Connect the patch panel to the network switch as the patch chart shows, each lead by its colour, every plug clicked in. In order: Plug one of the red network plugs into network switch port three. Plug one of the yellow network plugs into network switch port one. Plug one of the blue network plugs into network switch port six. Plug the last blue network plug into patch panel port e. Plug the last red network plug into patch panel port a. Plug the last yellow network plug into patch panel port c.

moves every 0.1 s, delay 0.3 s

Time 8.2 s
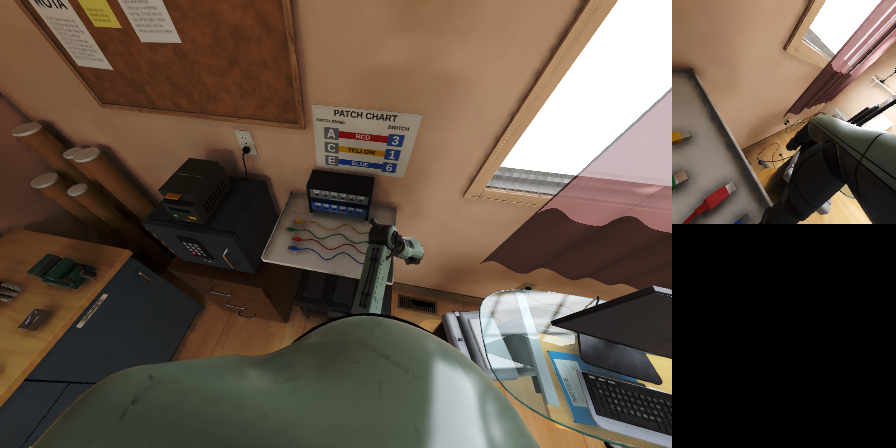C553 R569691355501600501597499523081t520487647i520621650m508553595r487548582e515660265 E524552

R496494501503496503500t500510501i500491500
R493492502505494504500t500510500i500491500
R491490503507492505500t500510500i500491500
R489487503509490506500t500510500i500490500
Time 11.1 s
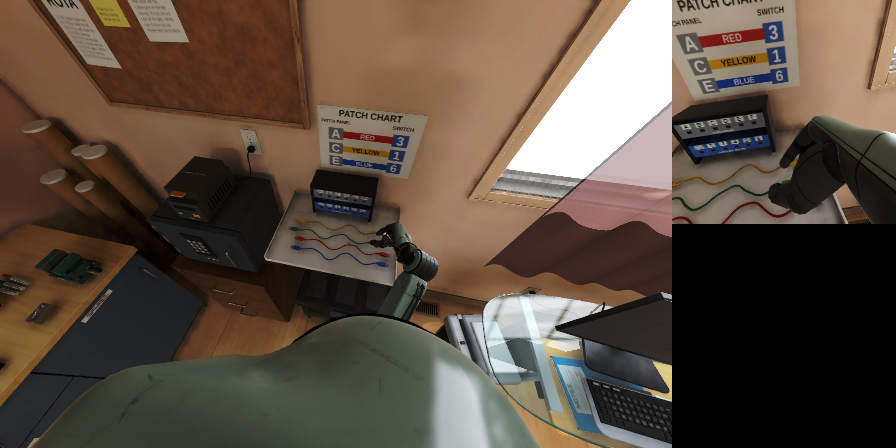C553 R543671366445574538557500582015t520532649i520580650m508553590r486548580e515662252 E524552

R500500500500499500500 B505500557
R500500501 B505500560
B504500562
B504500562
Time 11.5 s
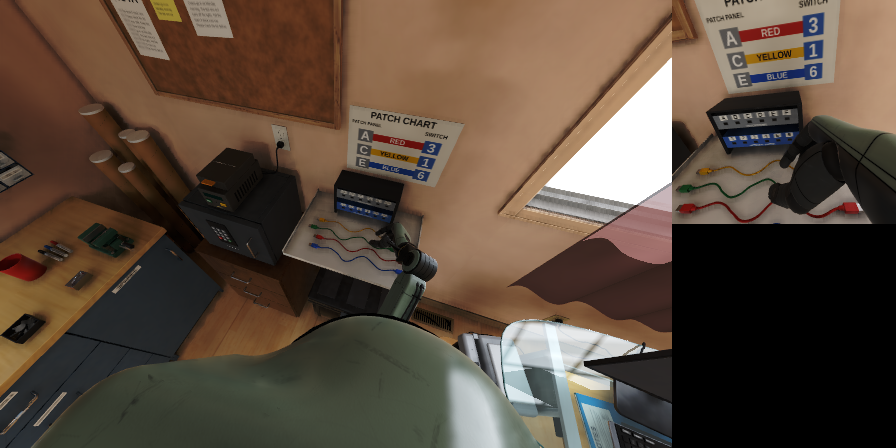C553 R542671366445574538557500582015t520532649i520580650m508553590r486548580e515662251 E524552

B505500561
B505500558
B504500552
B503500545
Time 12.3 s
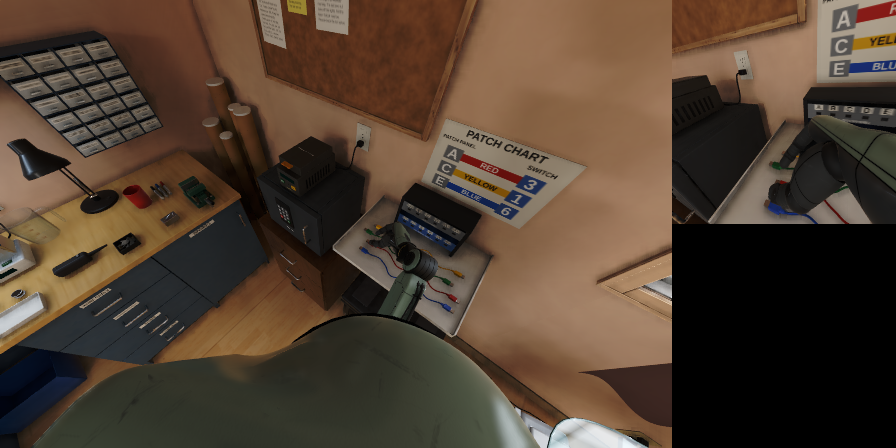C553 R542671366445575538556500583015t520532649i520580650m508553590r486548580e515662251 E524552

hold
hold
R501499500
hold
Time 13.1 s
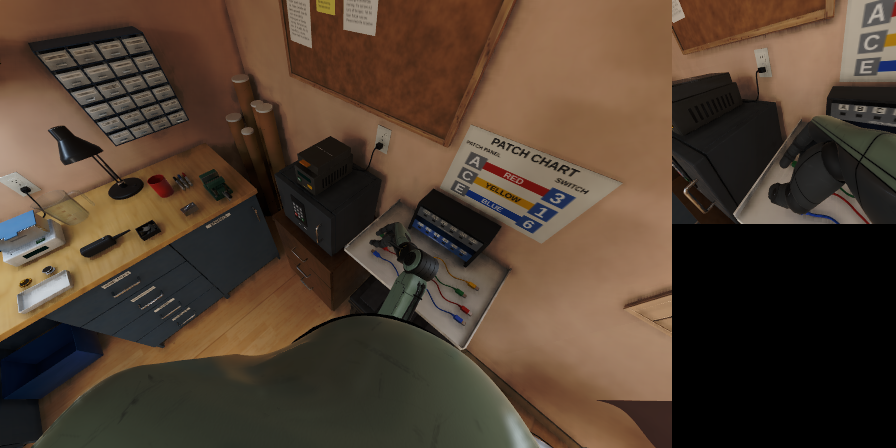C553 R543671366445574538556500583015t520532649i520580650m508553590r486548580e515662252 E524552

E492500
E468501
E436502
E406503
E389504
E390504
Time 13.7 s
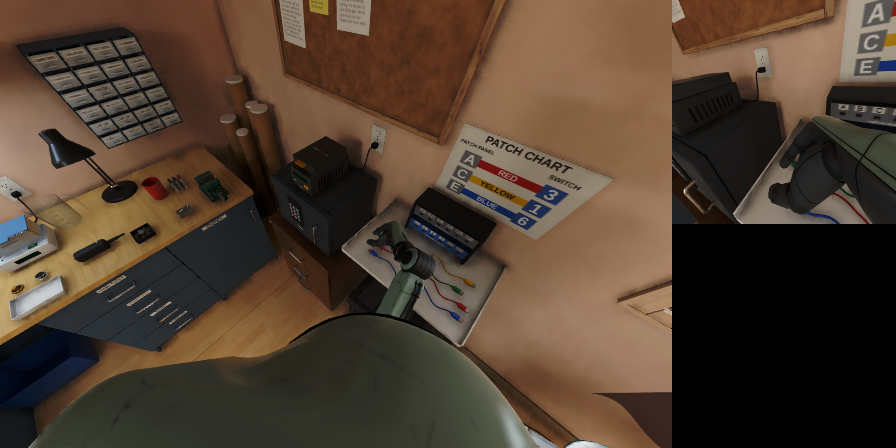C553 R537671368443574535553500585015t520532649i520580650m508553590r486548580e514662252 E522553

E409503
E442502
hold
hold
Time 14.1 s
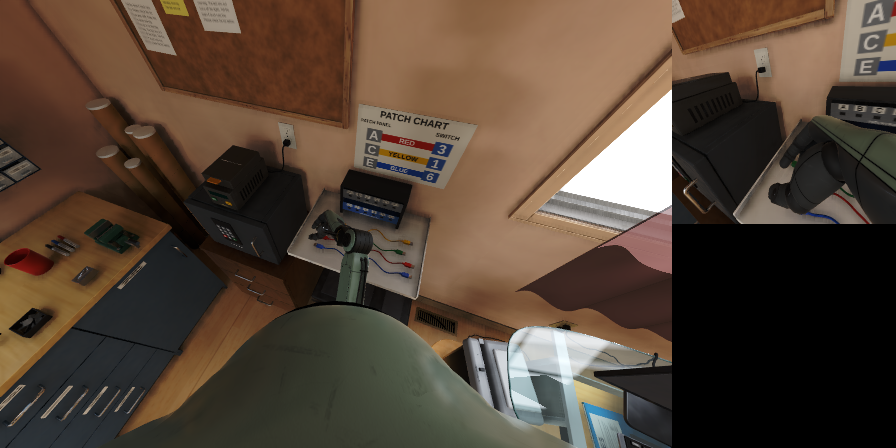C554 R475671370434574508512500599015t520532649i520580650m508553590r486548580e504662255 E496553

hold
hold
hold
hold
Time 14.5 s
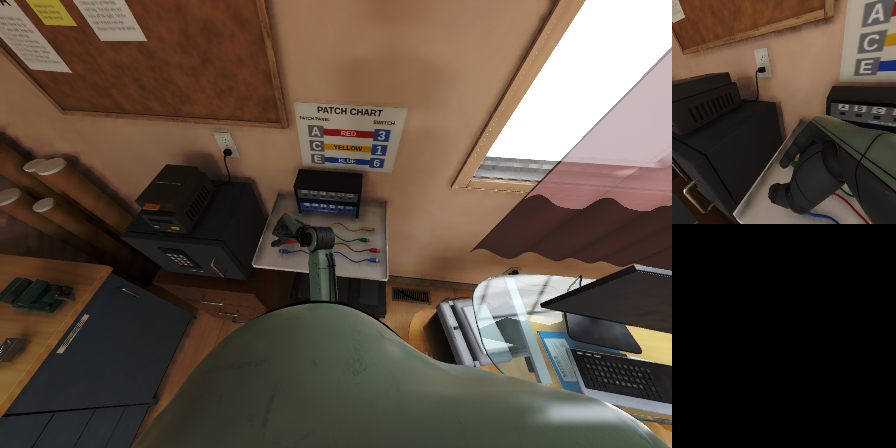C554 R448670361433574495492500600015t520532649i520580650m508553590r486548580e499662255 E485554

R503500501500501500500
R506502503500503499500
R512508507500507499500
R518515510500510499500
R524523513500513498500
R527527514500515497500
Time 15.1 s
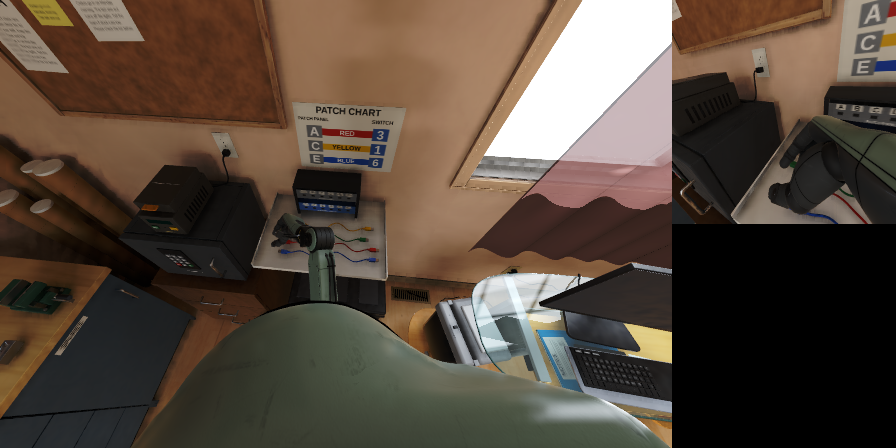C554 R449671362434575496494500600015t520532649i520580650m508553590r486548580e499662254 E485554

R524525512500513498500
R519521510500511498500
R513515507500508498500
R508510505501505499500
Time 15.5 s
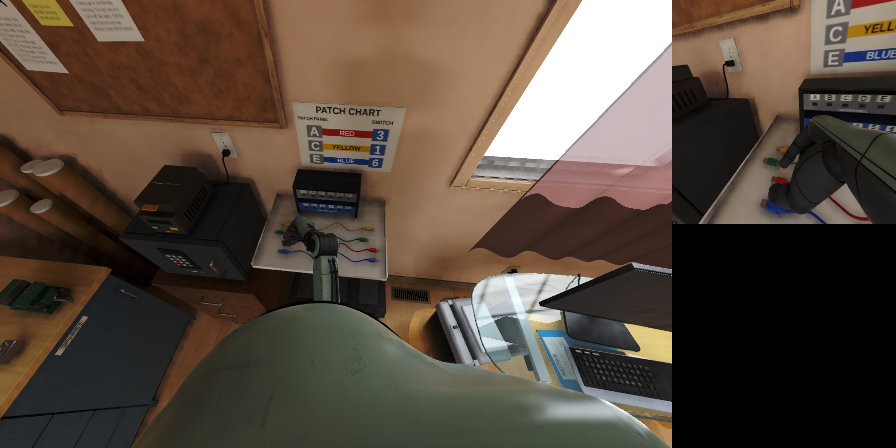C554 R459680368436577507512501599016t520532649i520580650m508553590r486548580e499662250 E485554

R505506503501503499500
R503503501500502499500
hold
hold
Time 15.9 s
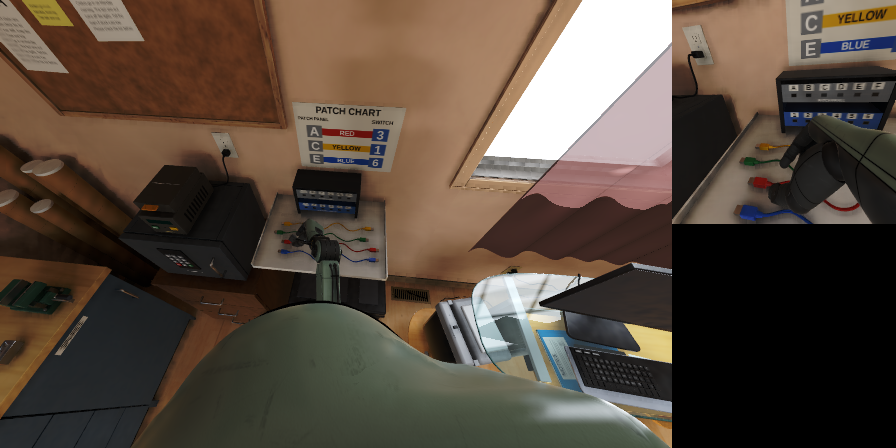C554 R466687372439578515524500597016t520532649i520580650m508553590r486548580e500662248 E485554

hold
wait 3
R496503502
R491506503
R484510505
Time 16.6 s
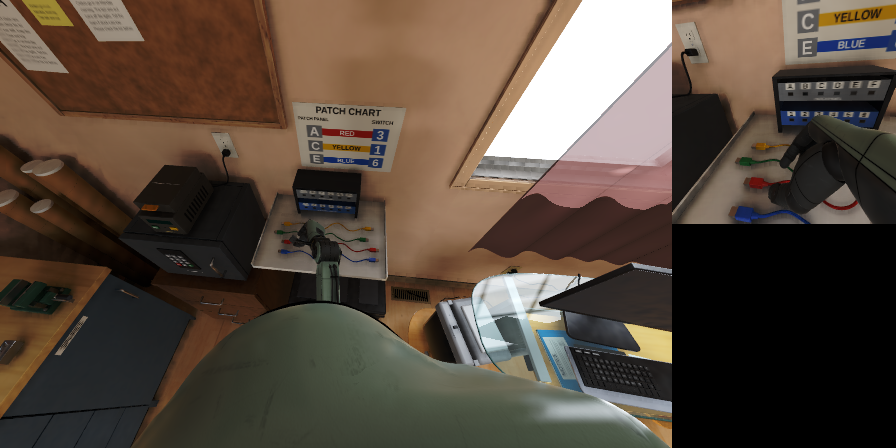C554 R467688372440578516526500597016t520532649i520580650m508553590r486548580e500662248 E485554

R479514507
R479516508
R482515506t500503500i500498500
R490513503t500506499i501496499m500500499
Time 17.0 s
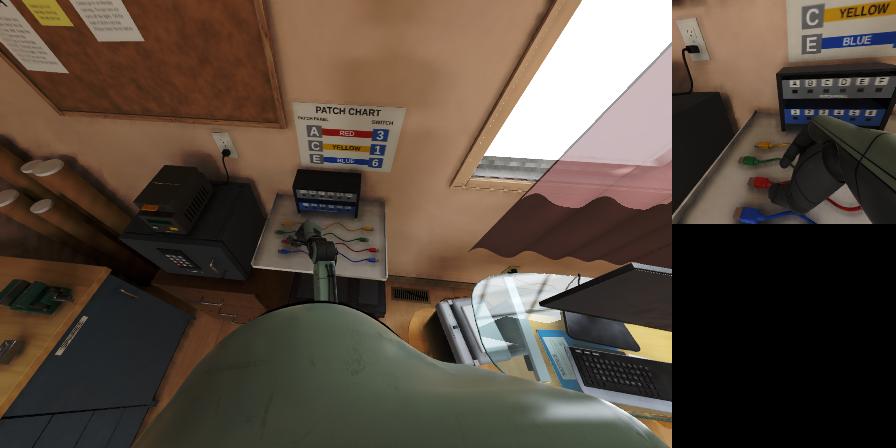C554 R463691374440578516526500597016t520532649i520580650m508553590r486548580e499662249 E485554

R498511501t500502500i500498500
R500508500
R500507499t499499500
Rt498499500m500500501
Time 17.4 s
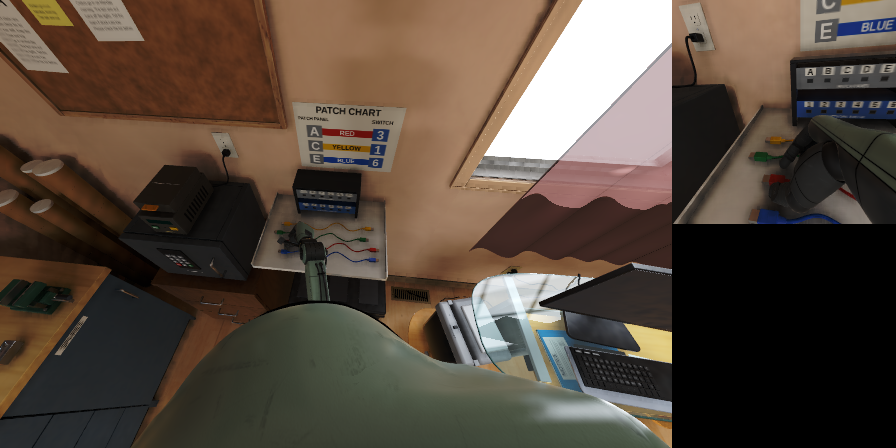C554 R455698376440578516526500597012t520534649i521578650m508553590r486548580e498662252 E485554

Rt497499500
hold
Rt496499500
Rt497501500i500498500
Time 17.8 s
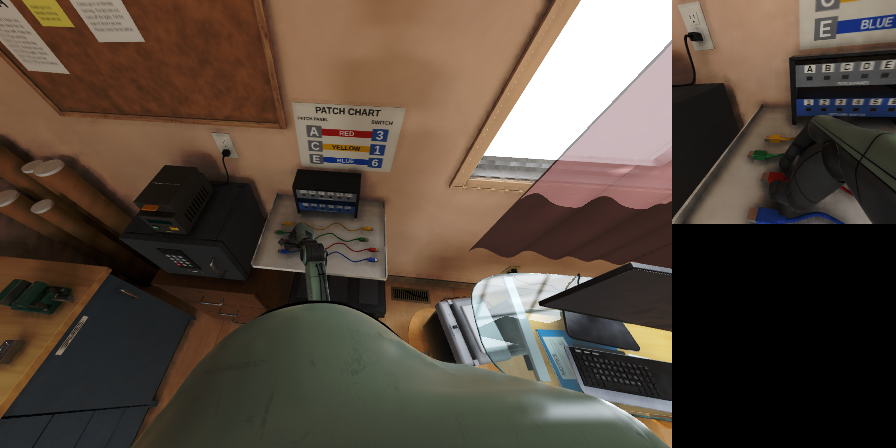C554 R455699377439578517526500597011t522535649i521577650m508552589r486548580e498662253 E485554

R499505499t498504500i501495500
R499503499
Rt498505500i501494500
Rt498505500i500495500
Rt498506500i500495500
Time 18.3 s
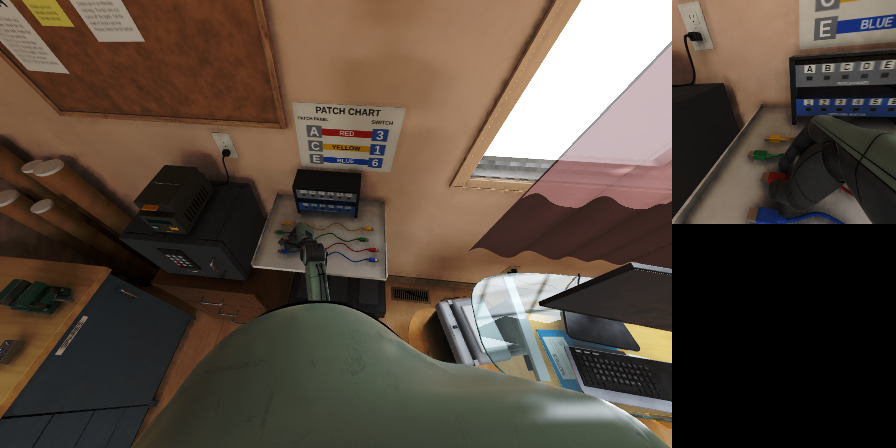C554 R455699377439578516526500597008t522536649i521575650m508552590r486548580e498662252 E485554

Rt498502499i500498499
Rt498509497i501492497m500500498r500500499
Rt499516495i503486495m500499496r500500496
Rt499521493i503482493
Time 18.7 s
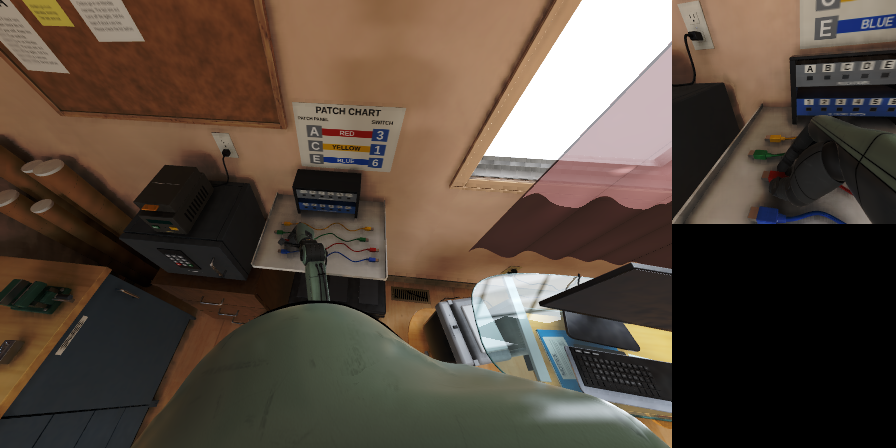C554 R455699376439578516526500597003t522539650i521570651m508553590r486548580e498662252 E485554

R500502500m500500496r500500496
R500497500m500500496r500500497
R501491501m500500496r500500497
R503482502500503500500t501517495i503485495m500500496r500501497
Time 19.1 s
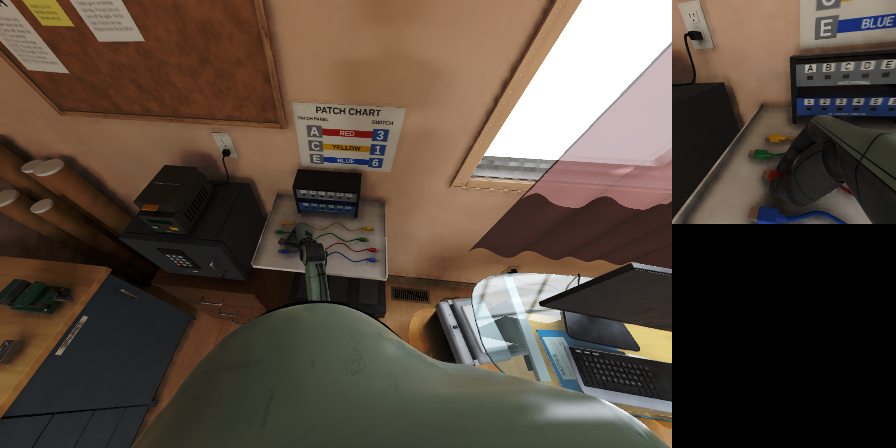C554 R455699376439578516526500597001t522540649i522568650m508552586r486548576e498662252 E485554

R506476502500507500500t501511497i502490497m500500496r500501497
R509480503500511500500t500510497i501491497m500500496r500501497
R512488505500515500500t500512496i501488496m500500497r500501497
R514493506500517500500t501514496i502486496m500501497
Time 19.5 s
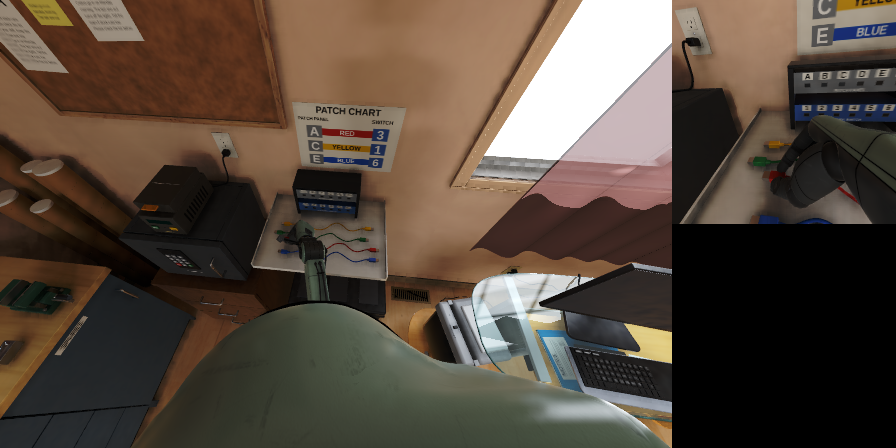C554 R456693377440578518530500596001t521541649i522569650m508552581r486549572e498662252 E485554

R515495507500517500500t502516495i503485495r500501498
R515497508500517500500t502517494i503483493m500502499r500502499
R514496508500518500500t502519494i503481493
R514496507500518499500
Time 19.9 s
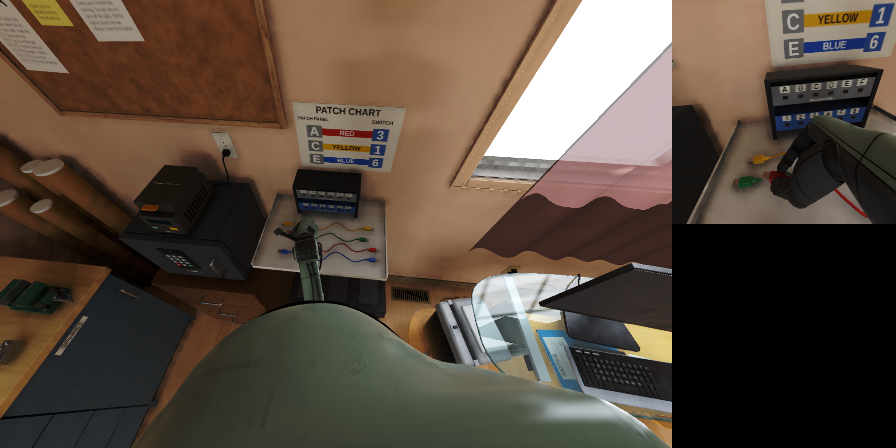C554 R462688379446578531551501586001t520540649i522569650m508553577r486550569e498662251 E485554

R514497507500518499500i503482493
R513498507500518499500
R513497507500518499500
R513497507500518500500
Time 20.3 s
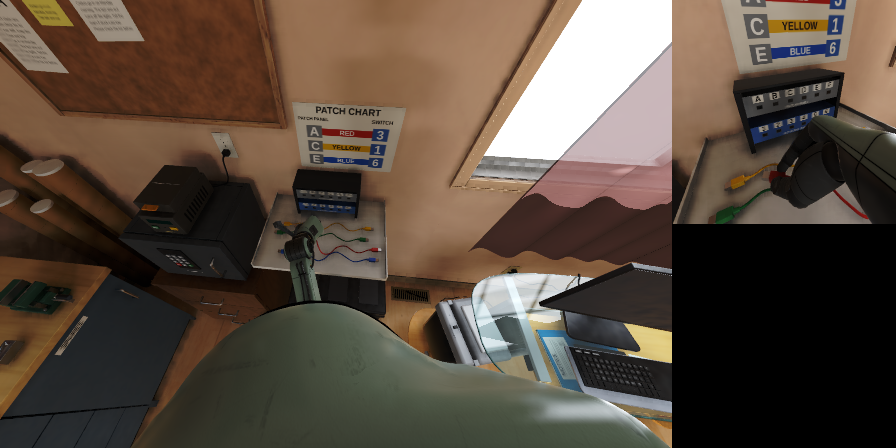C554 R469686383456578545572500569002t521541649i522569650m508554576r486552568e497662252 E485554

R513498507500518500500
R512498507500518499500
R512498507500517499500
R510499507499517500500
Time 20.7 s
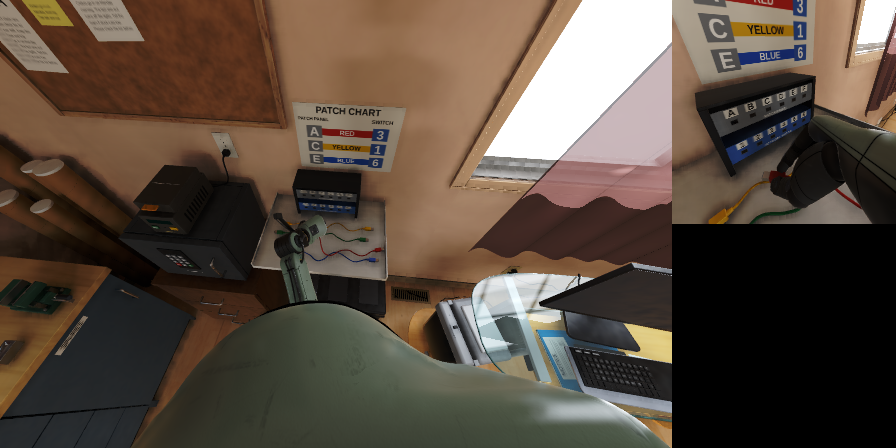C554 R476685387471578556589500546002t521541649i522569650m508554576r486552568e495661257 E485554

R510499506499518500500
R509500506500518500500
R508501506500518500500
R507502506499518500500
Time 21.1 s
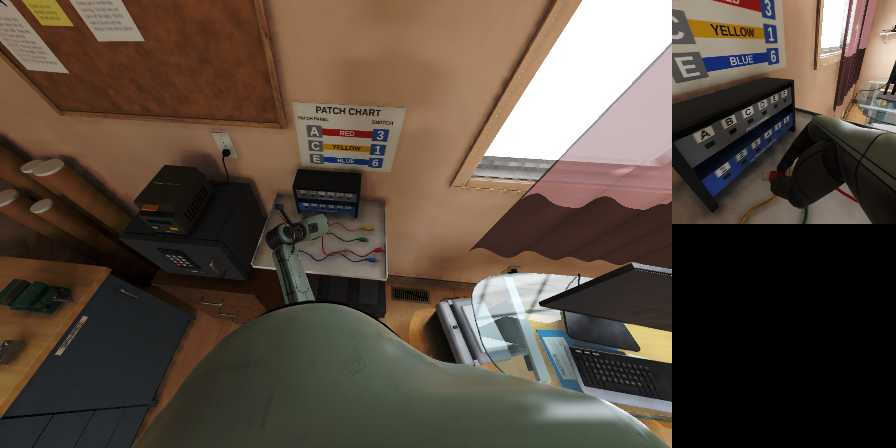C554 R482684390487578561598500520002t521541649i522569650m508555576r486552568e491660265 E485554

R506503507499517499500
R506505511499514499500
R505506514500511500500t502514496i502488496m500500499r500500499
R504506514500506500500t502512497i501489497
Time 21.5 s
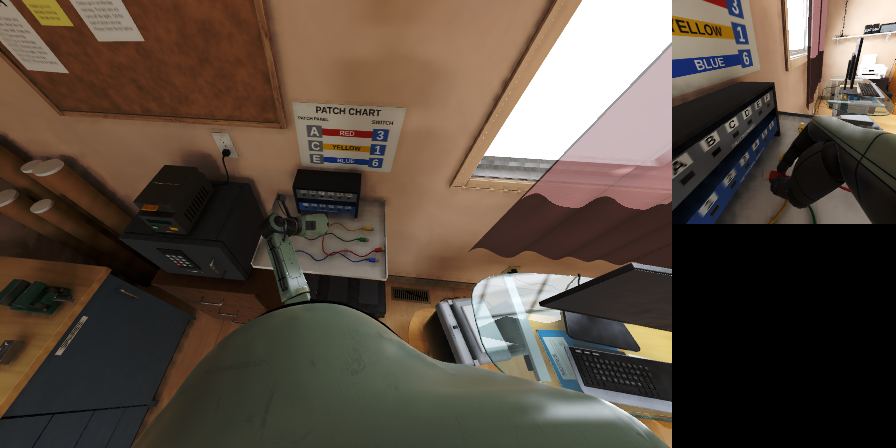C554 R487685393504578563600500493002t521541649i522569650m508555576r486552568e486656276 E485554

R502505513t502514496i502487496
R501502509t502515495i502485494
R500500505t502513496i502486495
Rt502511497i502489496
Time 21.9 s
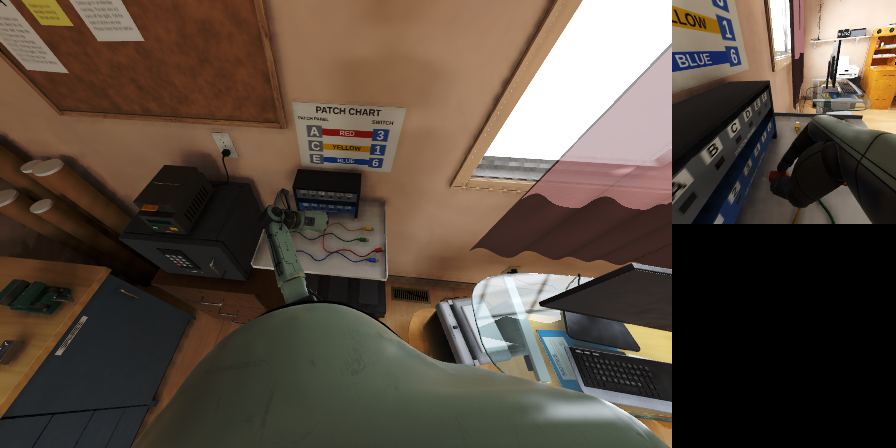C554 R489687398513578562598500479002t521541649i521570651m508555575r486552567e482651286 E485554

Rt501509498i501492498
R500500500
hold
Ri501491497
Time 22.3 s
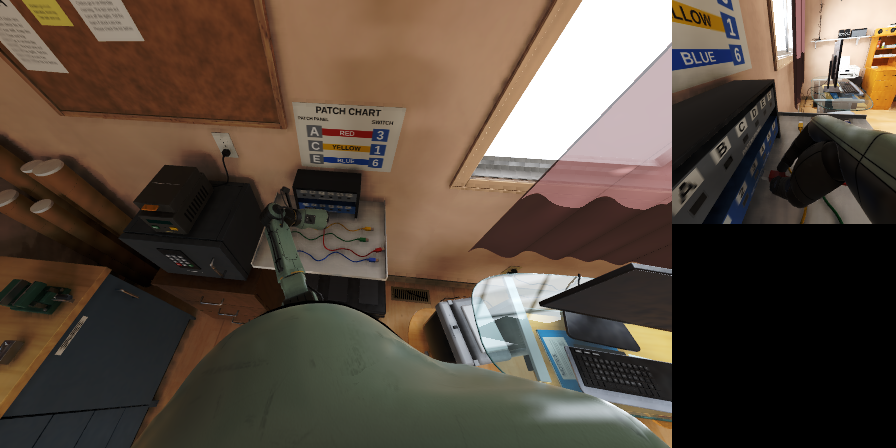C554 R489688401513578561598500479002t522540649i522569650m508555575r486552567e482650288 E485554

hold
hold
hold
hold
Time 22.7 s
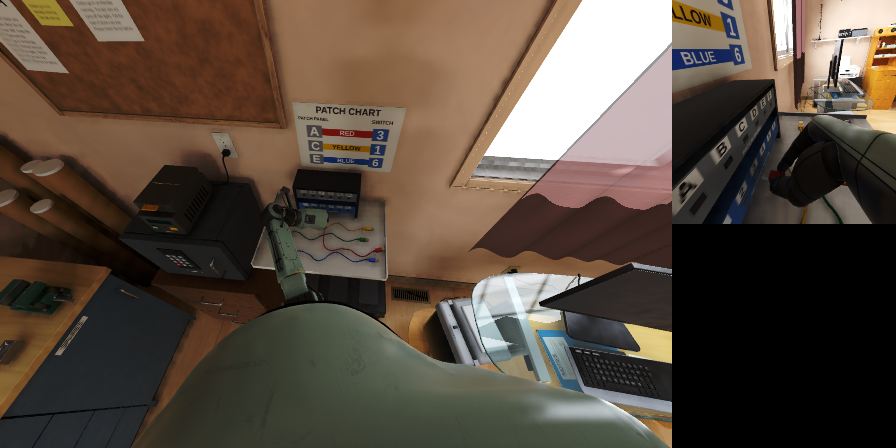C554 R489688401513578561598500480003t522540649i521570651m508554575r486552567e482650288 E485554

R500500501500500499500
R500500503499500498500
R499500505499499497500
R499500506500499496500
R500500507
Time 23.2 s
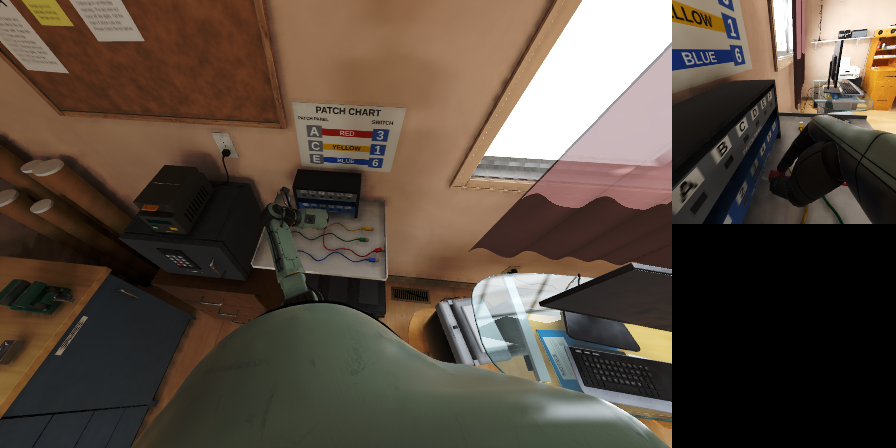C554 R489688401514578561598499480003t522540649i521570650m508554575r486552567e482650289 E485554

R501500506
R501500505
R500500504
R500500503t501510497i502489496m500500501
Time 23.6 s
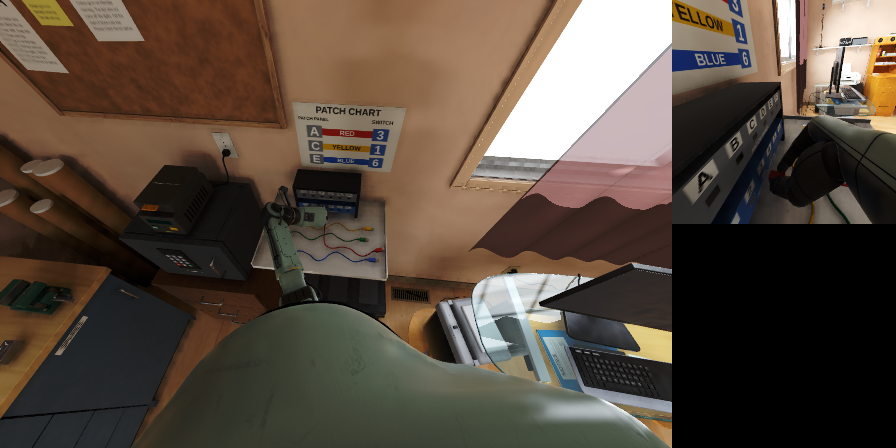C554 R489688404517577561598494481003t522540649i521570650m508554575r486552567e481648291 E485554

Rt501512496i502487495r500500501
Rt502514495i503485495
Rt502516495i503484494
Rt502519494i503481493
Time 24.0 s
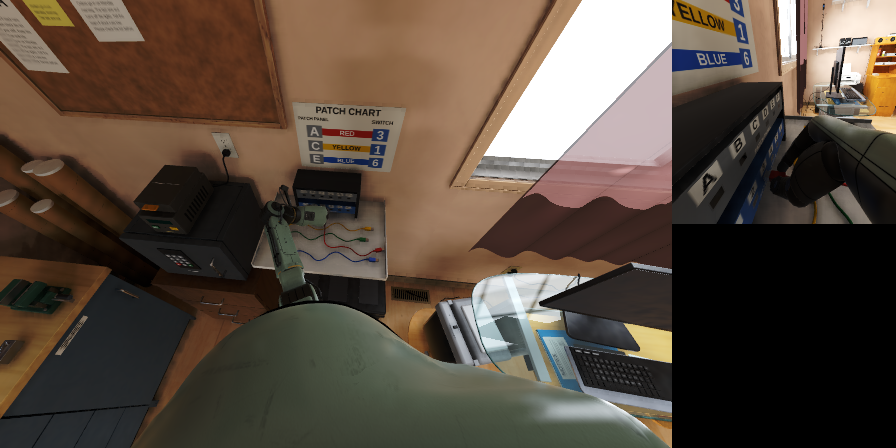C554 R489688405517577561598494480002t521541649i521570650m508554576r486552567e480648293 E485554

R500500503500501500500t502518494
R499500505500503500500
R499501507500504500500
R500501508500504500500
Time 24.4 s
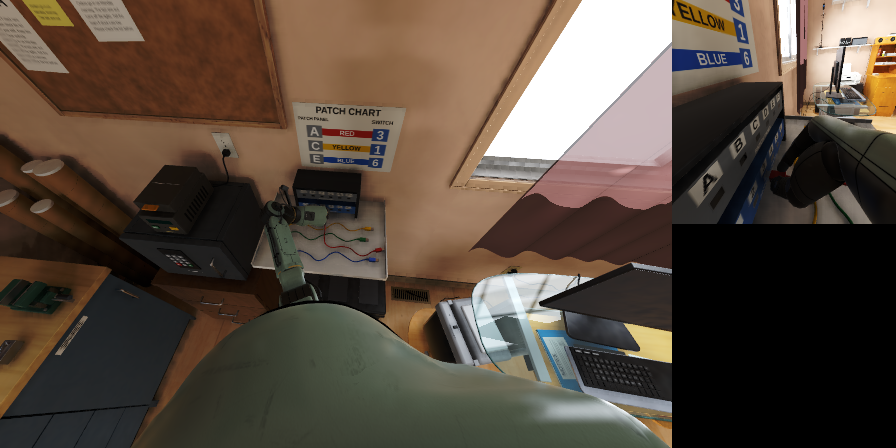C554 R489688405517578561598494480002t521541648i521569650m508555576r486552568e480648293 E485554

R500500510500503500500
R500501511
Rt506517495
hold
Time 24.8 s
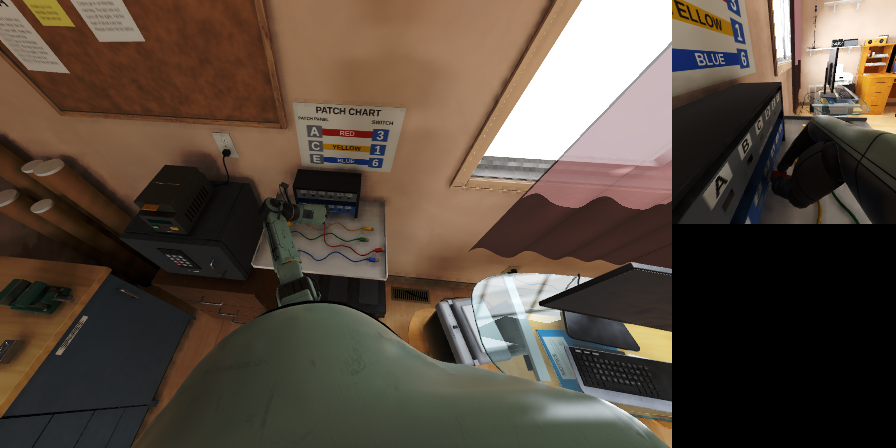C554 R489688407520578560597494475001t519542648i521570650m508555576r486552568e479645297 E485554

hold
hold
R501501501500499501500
R501501499500497501500
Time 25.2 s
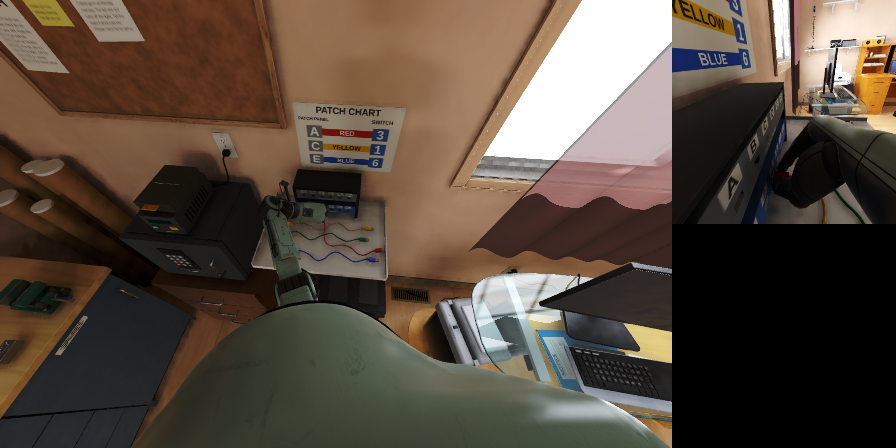C554 R489688408521578560596494474001t519542648i521570650m508555576r486552568e478643299 E485554

R501501497500496500500
R501500495500497500500
R501500495t505515495i503484494
Rt504518494i503483493
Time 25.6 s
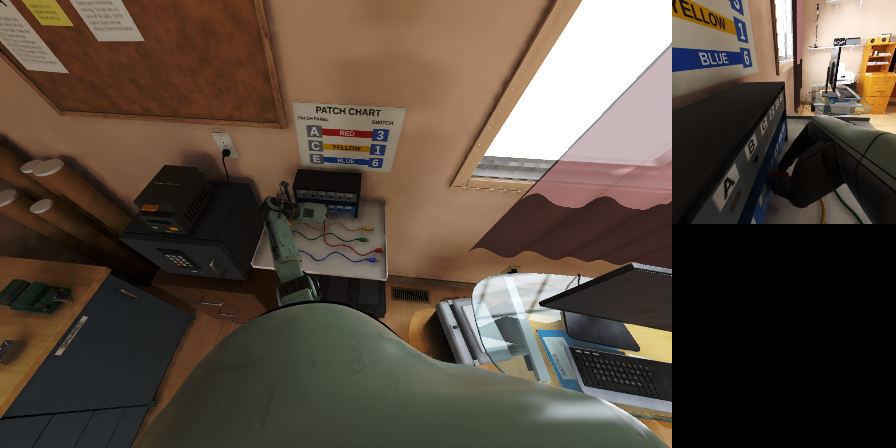C554 R489688408518578560597495477001t520541648i521570650m508555576r486552568e479644297 E485554

Rt503519493i503482493
hold
R500499498
R501499500
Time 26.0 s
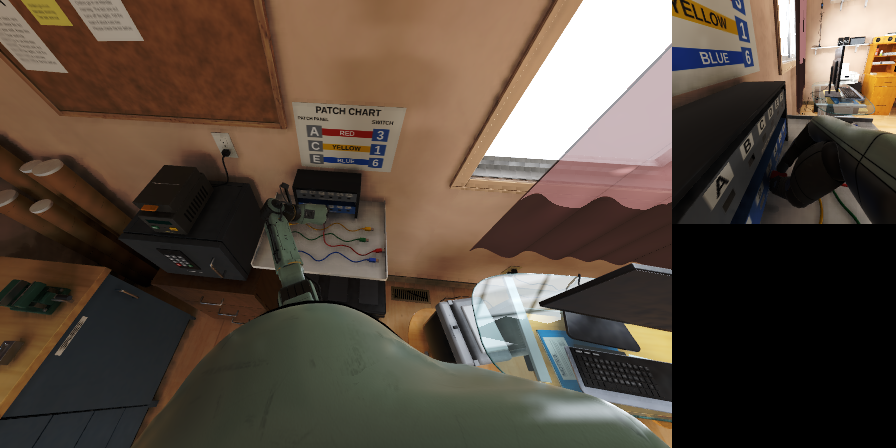C554 R489688407517578561598495479002t523540649i522568650m508555576r486552568e480646294 E485554

R502499502
hold
Rt503512496i502489496
R500500500t501504499i501496499
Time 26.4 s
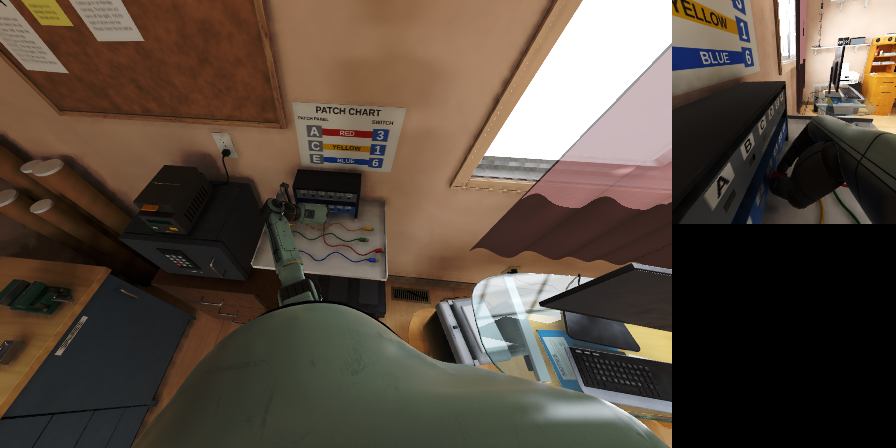C554 R490688407517578560598495479002t522540649i522568650m508555576r486552568e480646295 E485554

R499500499t501500500i500501500
Rt500499500
hold
Rt500499500i500501500
Rt500497500i499503500
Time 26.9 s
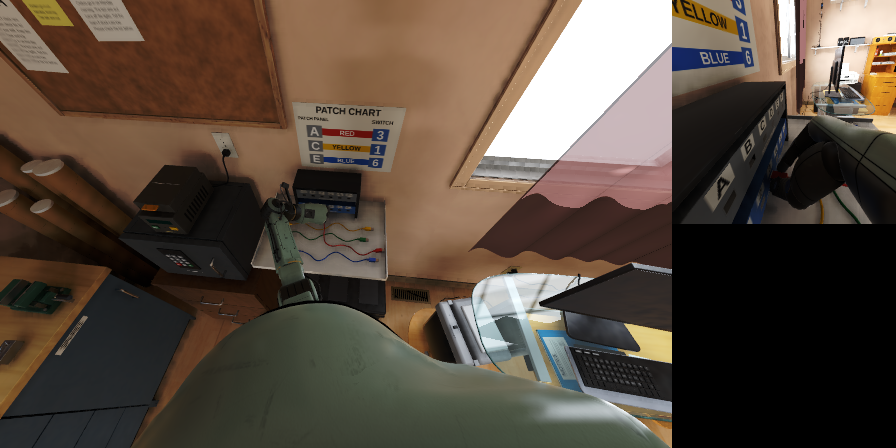C554 R489688407517578561598495479004t522539649i522570650m508555576r486552568e479646295 E485554

Rt500496500i499504500
Rt500498500m500500501r500499501
Rt499500500i500503500m500498505r500498505
Rm500496507r500499506
Rt499501500m500500506r500499507
